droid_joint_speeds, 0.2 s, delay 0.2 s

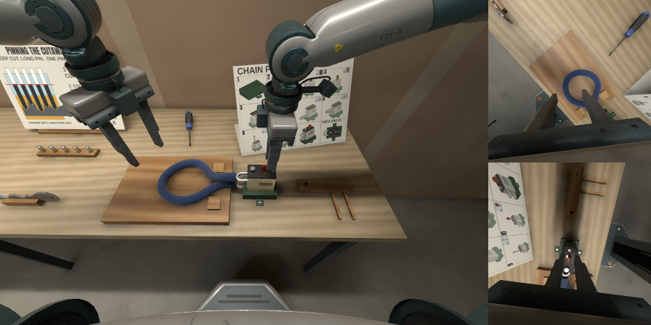R joints 122 25 -110 125 -69 70 2, 445 -69 150, 0 0 -100, -100 1 0, 24. L joints 125 51 -106 131 -66 85 -45, 431 234 202, 0 0 -100, 86 -51 0, 62. Torso joints 638. Base. Head 0 50. Camera 132 2 518, 64 0 -77, 0 -100 0

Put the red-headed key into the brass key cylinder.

[0.09, 0.64, 0.00, 0.20, 0.03, 0.27, -0.80, 0.81, 0.00, 0.01, 0.00, 0.00, -0.01, 0.00, -0.01, 0.52, 0.001, 0.000, 0.000, 0.00, 0.00, 0.00]
